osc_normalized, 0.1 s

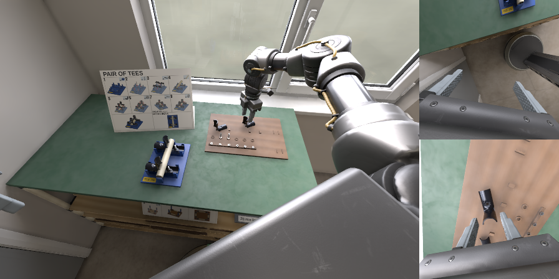R 599 -468 83, 0 0 -100, -100 2 0, 48. L 420 290 334, 0 0 -100, -87 -50 0, 110. Base. Camera 119 -32 655, 57 -27 -77, -43 -90 0

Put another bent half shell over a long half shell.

[0.002, 0.001, -0.038, -0.007, 0.005, 0.008, 0.13, 0.000, 0.000, 0.000, 0.000, 0.000, 0.000, -1.00, 0.000, 0.000, 0.000]
